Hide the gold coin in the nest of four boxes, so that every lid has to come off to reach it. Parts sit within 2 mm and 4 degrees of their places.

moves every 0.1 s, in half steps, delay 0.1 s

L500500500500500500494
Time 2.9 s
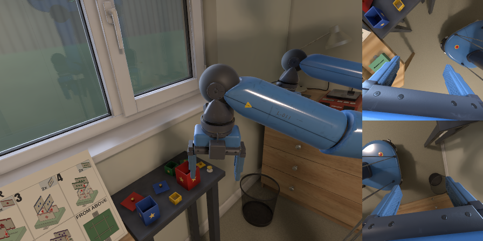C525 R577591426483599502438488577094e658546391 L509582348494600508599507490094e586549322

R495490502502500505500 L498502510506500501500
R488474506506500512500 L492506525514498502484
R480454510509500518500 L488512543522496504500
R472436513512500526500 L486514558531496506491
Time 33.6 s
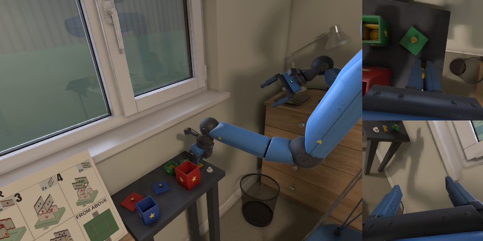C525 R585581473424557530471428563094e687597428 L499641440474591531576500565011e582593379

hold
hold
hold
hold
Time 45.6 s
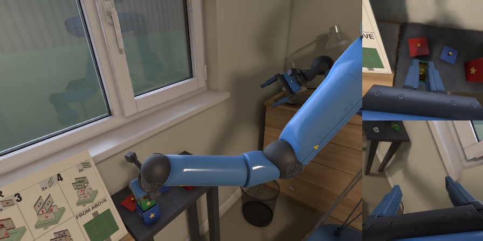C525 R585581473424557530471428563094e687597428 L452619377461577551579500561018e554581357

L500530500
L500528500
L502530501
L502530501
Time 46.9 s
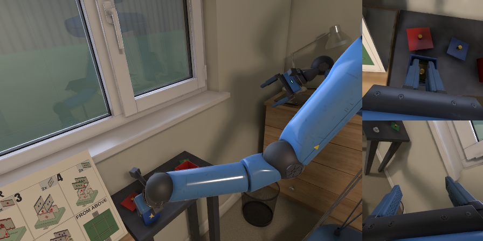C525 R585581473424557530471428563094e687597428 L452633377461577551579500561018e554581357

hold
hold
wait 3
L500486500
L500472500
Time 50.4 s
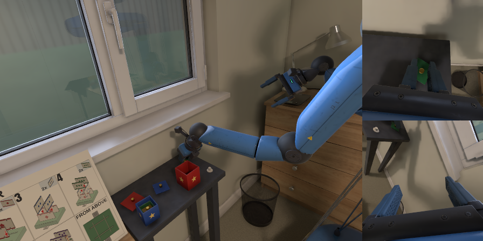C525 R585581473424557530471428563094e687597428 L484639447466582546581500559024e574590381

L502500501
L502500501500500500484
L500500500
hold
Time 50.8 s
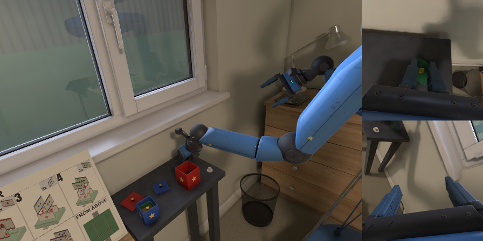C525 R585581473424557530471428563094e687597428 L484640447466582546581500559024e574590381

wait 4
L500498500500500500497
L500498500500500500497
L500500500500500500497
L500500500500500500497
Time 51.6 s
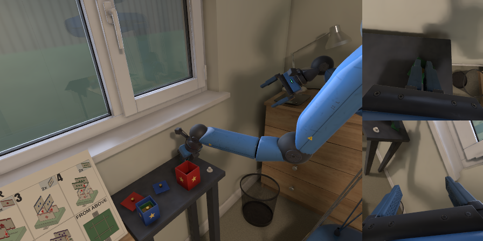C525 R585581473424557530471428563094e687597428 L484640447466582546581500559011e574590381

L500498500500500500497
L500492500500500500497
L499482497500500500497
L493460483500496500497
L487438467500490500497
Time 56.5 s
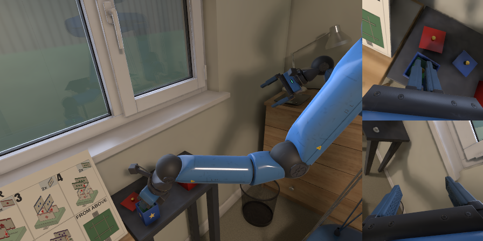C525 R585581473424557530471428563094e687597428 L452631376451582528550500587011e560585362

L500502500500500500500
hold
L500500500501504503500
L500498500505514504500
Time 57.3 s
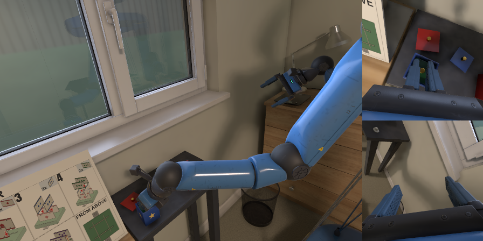C525 R585581473424557530471428563094e687597428 L452631377451578540563499578017e560585360

L502494501509528509507
L502496501506520505500
L501496503505514504517
hold
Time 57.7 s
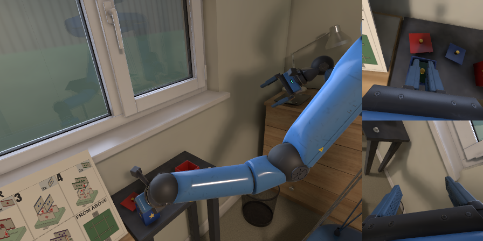C525 R585581473424557530471428563094e687597428 L452629377456572554577500563017e557583357

hold
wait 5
L501498498
hold
hold
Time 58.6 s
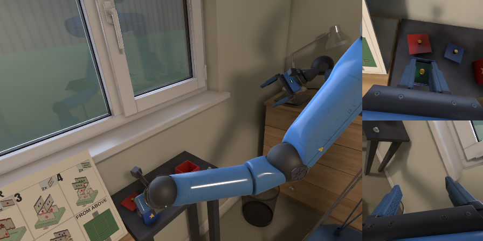C525 R585581473424557530471428563094e687597428 L452629377457571556579500561030e556582356

hold
L500492500
L502484501
L508480506
L515478511
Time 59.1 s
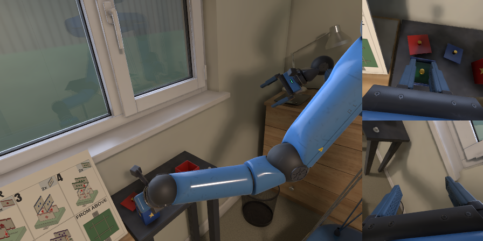C525 R585581473424557530471428563094e687597428 L452627377457571556579500561030e557582356

L521472517500498500500
L525468518
L525468521500498500500
L527466522500498500500
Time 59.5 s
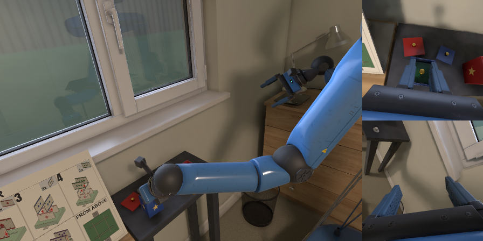C525 R585581473424557530471428563094e687597428 L456622380456571555578500562030e561585358

L531466524502498501500
L534466527502496501500
L535464530
L540464532500498500500
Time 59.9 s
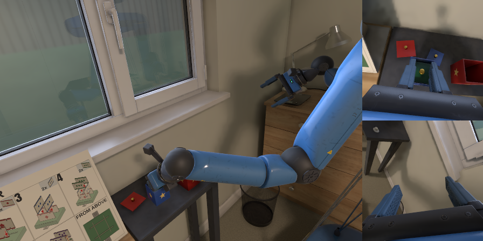C525 R585581473424557530471428563094e687597428 L463614386455571554577500564030e568589361

L545468535500496500500
L550470539
L553474543500498500500
L555482544500496500500
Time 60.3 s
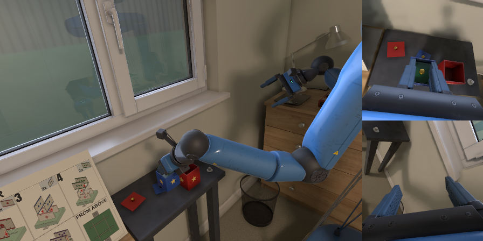C525 R585581473424557530471428563094e687597428 L473607394453571553575500566030e576592363

L546490538
L534496527
L517498515
hold
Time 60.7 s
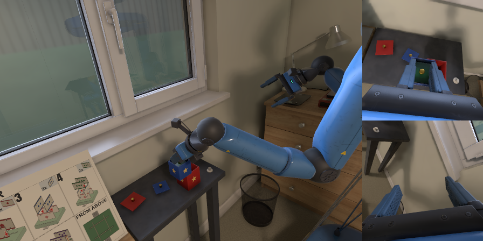C525 R585581473424557530471428563094e687597428 L483605402452571552574501567030e584595366

hold
L507500514500498500500
L511500532
L515502547
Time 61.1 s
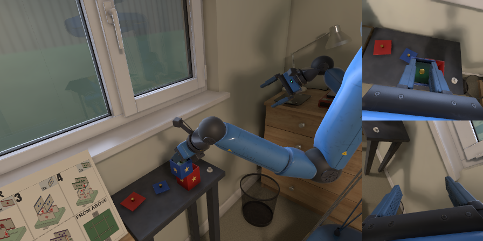C525 R585581472424557530471428563094e687597428 L484605404452571552573500568030e585595366

L517506552
L515512543501500498500
L509516527
L503524512
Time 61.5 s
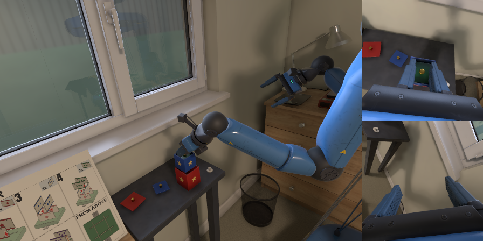C525 R585581473424557530471428563094e687597428 L487606414452571551573500568030e587595368

L503530504
L503530499
L501532498
L500530500
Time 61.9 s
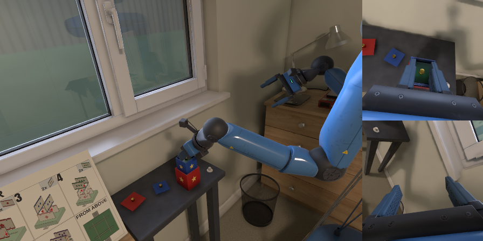C525 R585581473424557530471428563094e687597428 L487613416452571552573500568030e589596368

L500532500
L500532500
L501532498
L501530498
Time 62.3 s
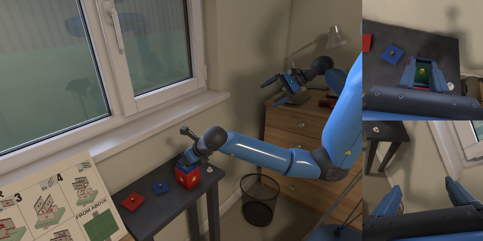C525 R585581473424557530471428563094e687597428 L487620416452571552573500568030e591596367

L501530498
L502522501
L500514500
hold
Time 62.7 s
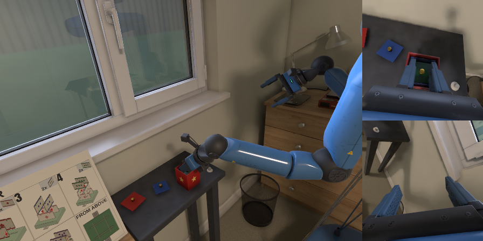C525 R585581473424557530471428563094e687597428 L487627416452571552573500568030e592596367

hold
hold
L502498501500500500492
hold
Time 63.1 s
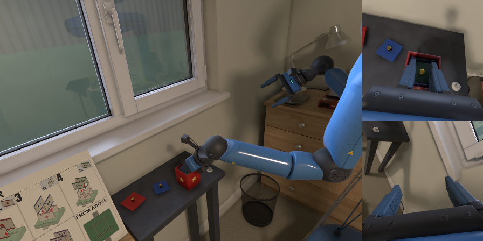C525 R585581473424557530471428563094e687597428 L487628415452571552573500568030e592596367

hold
hold
hold
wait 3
L500488500
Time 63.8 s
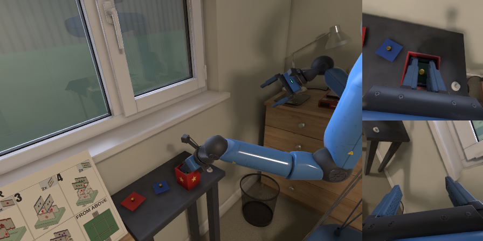C525 R585581473424557530471428563094e687597428 L487628416452571552573500568022e592596367

L500474500
L500462500
L495456497
L473460492505502504500
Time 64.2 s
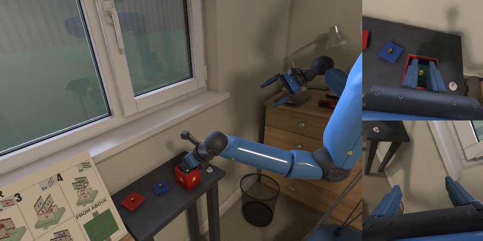C525 R585581473424557530471428563094e687597428 L487623416452571552573500568022e592596367

L446472488509506509514
L424486484511506510500
L415502479511506510500
L423530481513506510500
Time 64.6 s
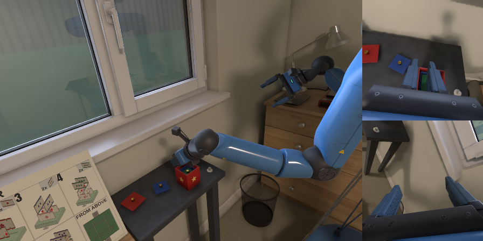C525 R585581473424557530471428563094e687597428 L477616413450566557576500566027e583594367

L440552482513504510500
L466556488511504510500
L489546495507502508500
L499528497
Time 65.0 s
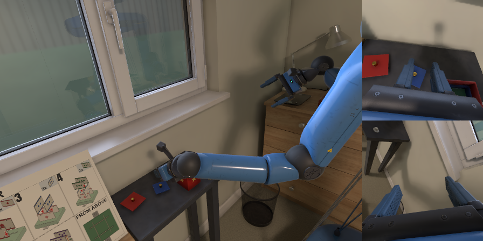C525 R585581473424557530471428563094e687597428 L463625409449556565578500562036e573591366

hold
L500500500500500500500
hold
L500502500
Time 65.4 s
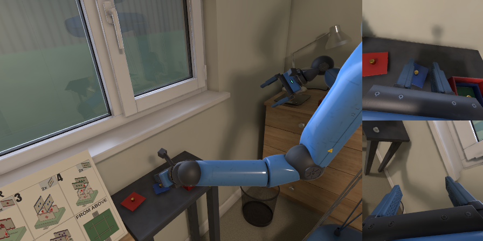C525 R585581473424557530471428563094e687597428 L463629409448554566578500562036e573591366

L495510502
L488520503
L483526503
L485530504
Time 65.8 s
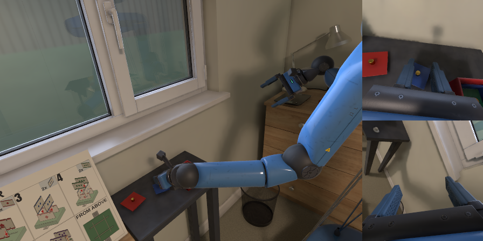C525 R585581473424557530471428563094e687597428 L461632409448554566578500562036e571590366

L490532502
L498532499
L501520498
hold
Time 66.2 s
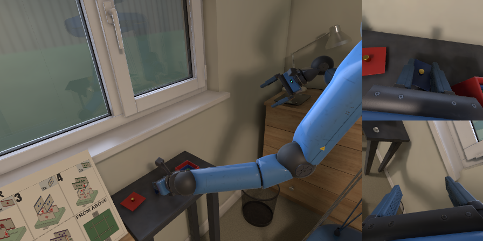C525 R585581473424557530471428563094e687597428 L459639410448555566578500562036e568589366

hold
L502498501500500500472
hold
L500500500
hold
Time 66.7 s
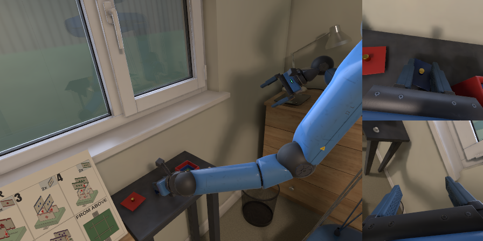C525 R585581473424557530471428563094e687597428 L459639410448554566578500562036e568589366

hold
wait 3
L500500500500500500497
L500500500500500500497
L501498498500500500497
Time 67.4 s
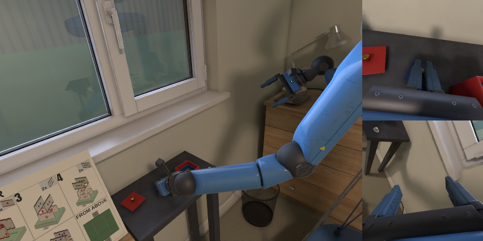C525 R585581473424557530471428563094e687597428 L459639410448554566578500562011e567589366

L500498500500500500497
L500500500500500500497
L502500501500500500497
L500500500500500500497
L500500500500500500497
hold
L500498500500500500497
L500496500500500500497
L500486500500500500497
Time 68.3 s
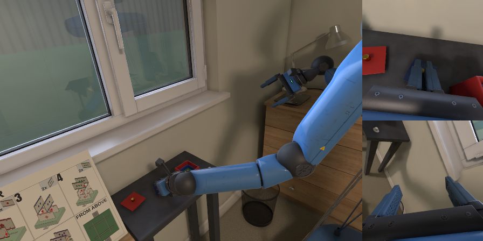C525 R585581473424557530471428563094e687597428 L459639410448555566578500562011e567589366

L503470499500500500497
L511446496500494500497
L520426494500486500500
L528414491500480500500
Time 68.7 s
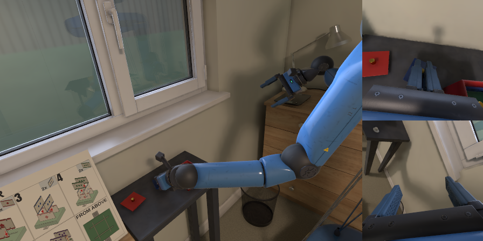C525 R585581473424557530471428563094e687597428 L461630409446555564576500565011e571590366

L539416488500474500500
L554442484502472501497
L564470482502472501497
L560490480500476500500
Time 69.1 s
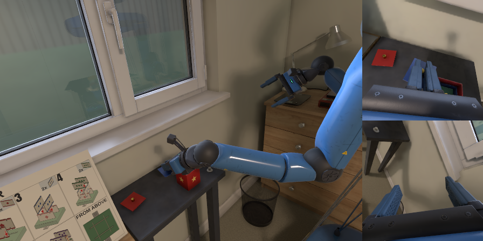C525 R585581473424557530471428563094e687597428 L471615406434555552562500579011e586595366

L550500484500484500500
L528502491500492500500
L510502498500498500497
L500500500500500500497
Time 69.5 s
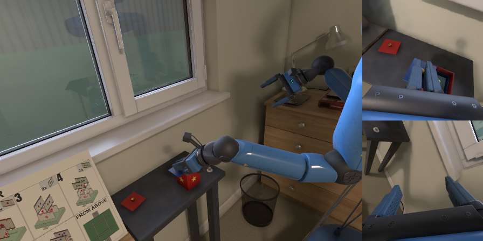C525 R585581473424557530471428563094e687597428 L480614403429555544553500585011e599597365

L499500502500500500497
hold
L503500504
L515500520505500498500
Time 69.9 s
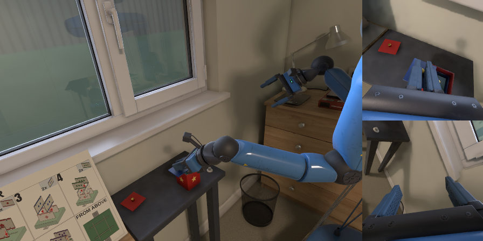C525 R585581473424557530471428563094e687597428 L480615404429554544553500585011e599597365

L528502540510500498500
L532508549511500501497
L531516546511500501500
L519524529
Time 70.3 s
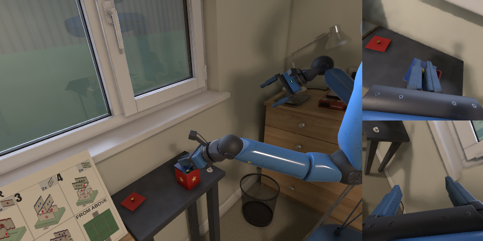C525 R585581473424557530471428563094e687597428 L485616412429552548553494585011e603597364

L506530510
L502528501
L500522500
L499512497
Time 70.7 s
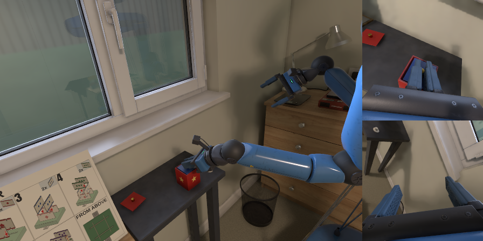C525 R585581473424557530471428563094e687597428 L487622415429551549553493584011e605597364

L500504496
L501504498496500500500
L500506500491500500500
L499508502488500501497
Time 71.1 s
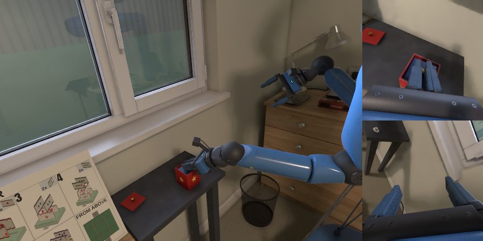C525 R585581473424557530471428563094e687597428 L487624414429552548553495585011e605597364

L500508504491500500497
L499504502496500500497
hold
hold
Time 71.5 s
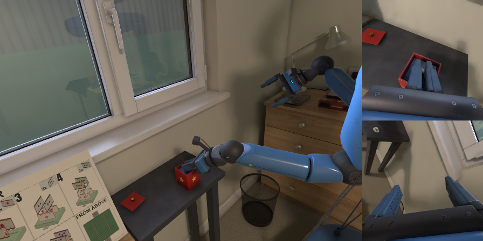C525 R585581473424557530471428563094e687597428 L487625415429554545553500585011e605597364

hold
hold
L500502500500500500511
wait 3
L500490500
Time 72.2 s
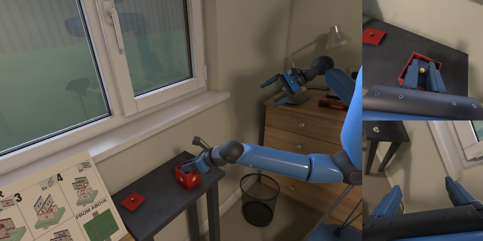C525 R585581473424557530471428563094e687597428 L487625415429554545553500585022e605597364

L500472500
L482462491
L450468479498496499500
L421478465500494500514
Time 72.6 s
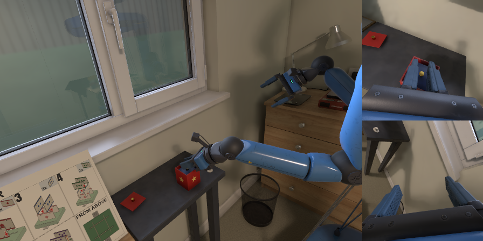C525 R585581473424557530471428563094e687597428 L485620414429554545553500585022e603597365

L407492458500496500500
L402502455500496500500
L401508453500494500500
L404520455500494500500
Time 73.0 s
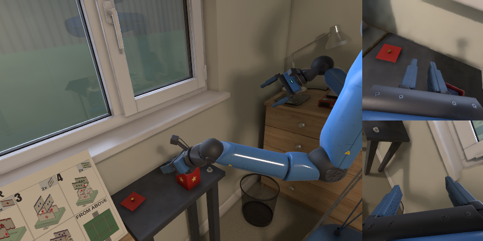C525 R585581473424557530471428563094e687597428 L466618405427554542550500586032e587595367

L408534456500494500500
L421542462
L439542471500496500500
L463530480
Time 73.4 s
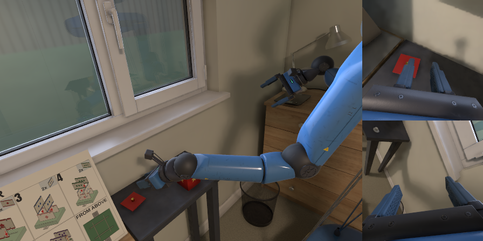C525 R585581473424557530471428563094e687597428 L446625396426554540547499588036e569589367

L486512491
L500502500
hold
hold
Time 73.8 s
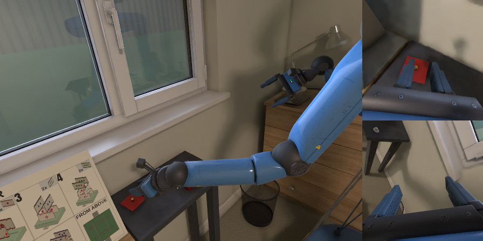C525 R585581473424557530471428563094e687597428 L441629393426554539546499589036e564587366

L500500500
L496502500
L483508499
L470514499
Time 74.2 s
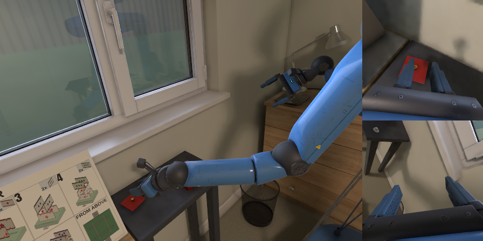C525 R585581473424557530471428563094e687597428 L441629393426554539546499589036e564587366

L467524500498498499500
L471534500
L485536499
L496532498
